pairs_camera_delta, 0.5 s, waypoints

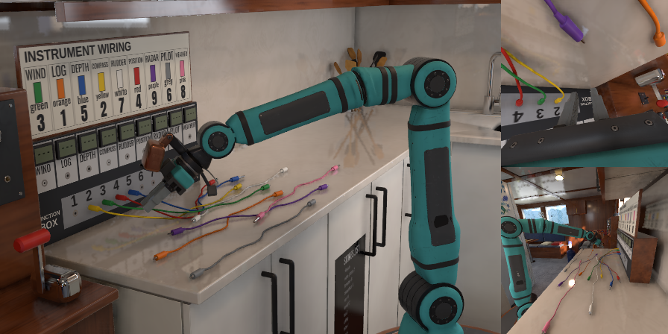R -244 89 1520, -72 69 -3, 27 24 -93, 23. Camera 541, -2 -97 -25

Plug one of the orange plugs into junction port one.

position x=+63 y=+32 z=-66 rotation rx=-1.2 ry=-36.8 rz=-9.6
